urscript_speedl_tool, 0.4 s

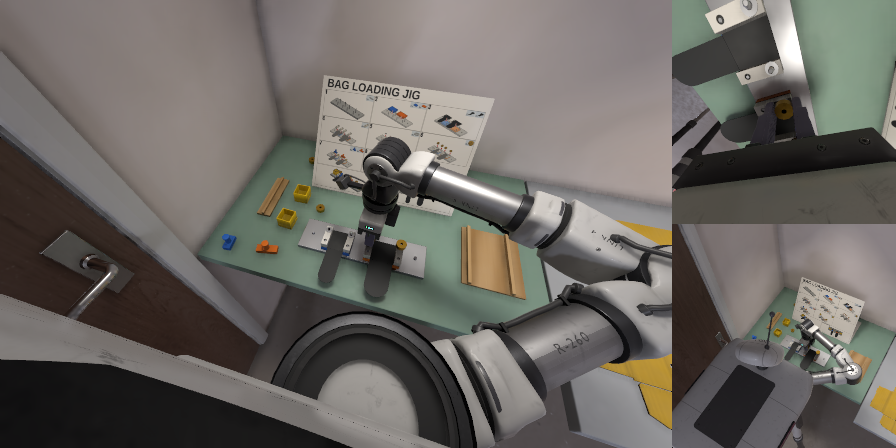R 85 497 330, -1 100 0, 36 1 93, 23. Base. Camera 1375, 0 81 59, 100 0 0

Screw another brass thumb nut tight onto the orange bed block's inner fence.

speedl(in_tool([-0.001, -0.002, 0.000, -0.01, 0.00, 0.01]), a=5)
rq_move(166)
set_base([0.000, 0.000, 0.000])
